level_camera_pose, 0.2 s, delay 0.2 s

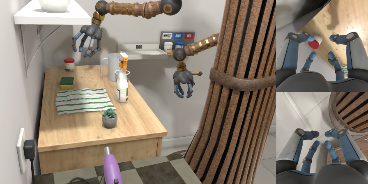R 346 630 1479, 27 95 13, -84 30 -46, 33, tips 0 -27 179, 26 0 179, 0 26 179, -26 0 179. L -307 385 1464, -39 91 -11, 81 40 42, 76, tips 0 47 179, 48 0 179, 0 -48 179, -48 0 179. Base. Camera 1319, 2 39 92, 100 -6 0
R587657620527595513416530454033t500500500i500500500m500500500r500500500 L423596616461591489581540542076t500500500i500500500m500500500r500500500 B500500500

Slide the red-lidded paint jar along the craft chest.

R586657620527595513416530454033t500499499 L410600612465592485573537557076t500501500i499500500m500499500r500499499
